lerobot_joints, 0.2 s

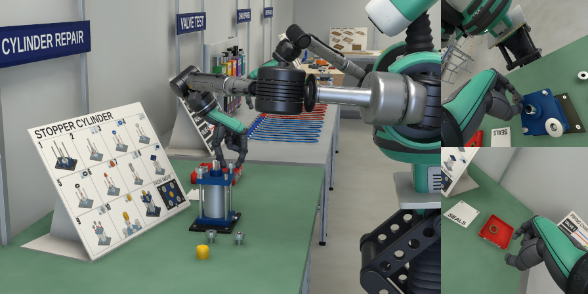R joints 47 74 -18 128 69 -89 42, 445 -292 230, 0 0 -100, 100 -1 0, 22, tips 15 22 124, 15 73 126, 7 44 74, -10 40 66, -21 39 59. L joints 102 21 -98 68 130 -104 -116, 462 66 144, 0 -1 -100, 97 24 0, 10, tips 15 -29 124, 15 -63 125, 6 -45 62, -10 -43 56, -22 -41 51. Torso joints 268. Base. Camera 178 1563 525, 20 -96 -22, -98 -20 0
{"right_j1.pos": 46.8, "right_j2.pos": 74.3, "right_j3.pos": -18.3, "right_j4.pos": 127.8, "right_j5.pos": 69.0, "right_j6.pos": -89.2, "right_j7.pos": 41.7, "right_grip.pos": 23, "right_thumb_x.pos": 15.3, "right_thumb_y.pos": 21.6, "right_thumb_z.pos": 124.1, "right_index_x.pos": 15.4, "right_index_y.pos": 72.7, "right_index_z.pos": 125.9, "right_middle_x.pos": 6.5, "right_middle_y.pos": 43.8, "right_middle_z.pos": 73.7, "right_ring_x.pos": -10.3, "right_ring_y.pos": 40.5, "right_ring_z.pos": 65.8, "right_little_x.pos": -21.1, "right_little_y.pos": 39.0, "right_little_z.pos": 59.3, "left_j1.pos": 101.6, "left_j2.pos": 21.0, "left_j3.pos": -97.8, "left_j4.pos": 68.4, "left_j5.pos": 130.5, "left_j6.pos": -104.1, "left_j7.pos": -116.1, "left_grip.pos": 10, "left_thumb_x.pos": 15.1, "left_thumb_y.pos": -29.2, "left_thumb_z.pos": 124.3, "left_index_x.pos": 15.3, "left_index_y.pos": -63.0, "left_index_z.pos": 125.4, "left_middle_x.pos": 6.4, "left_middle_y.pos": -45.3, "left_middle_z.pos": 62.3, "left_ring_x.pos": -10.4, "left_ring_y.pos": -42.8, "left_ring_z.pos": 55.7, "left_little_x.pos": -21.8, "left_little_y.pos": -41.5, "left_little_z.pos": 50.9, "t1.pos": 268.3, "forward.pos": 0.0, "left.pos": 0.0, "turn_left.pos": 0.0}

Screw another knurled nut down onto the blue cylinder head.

{"right_j1.pos": 46.7, "right_j2.pos": 74.3, "right_j3.pos": -18.3, "right_j4.pos": 127.9, "right_j5.pos": 69.0, "right_j6.pos": -89.2, "right_j7.pos": 41.7, "right_grip.pos": 23, "right_thumb_x.pos": 15.1, "right_thumb_y.pos": 21.1, "right_thumb_z.pos": 124.1, "right_index_x.pos": 15.4, "right_index_y.pos": 71.8, "right_index_z.pos": 125.9, "right_middle_x.pos": 6.5, "right_middle_y.pos": 44.0, "right_middle_z.pos": 73.6, "right_ring_x.pos": -10.4, "right_ring_y.pos": 40.6, "right_ring_z.pos": 65.0, "right_little_x.pos": -21.1, "right_little_y.pos": 39.7, "right_little_z.pos": 58.5, "left_j1.pos": 101.8, "left_j2.pos": 20.3, "left_j3.pos": -97.9, "left_j4.pos": 68.0, "left_j5.pos": 129.9, "left_j6.pos": -105.6, "left_j7.pos": -117.7, "left_grip.pos": 0, "left_thumb_x.pos": 15.7, "left_thumb_y.pos": -45.2, "left_thumb_z.pos": 119.6, "left_index_x.pos": 17.6, "left_index_y.pos": -46.6, "left_index_z.pos": 120.0, "left_middle_x.pos": 6.3, "left_middle_y.pos": -45.4, "left_middle_z.pos": 62.4, "left_ring_x.pos": -10.6, "left_ring_y.pos": -43.1, "left_ring_z.pos": 55.4, "left_little_x.pos": -21.3, "left_little_y.pos": -41.4, "left_little_z.pos": 50.9, "t1.pos": 268.4, "forward.pos": 0.1, "left.pos": -0.1, "turn_left.pos": 0.0}
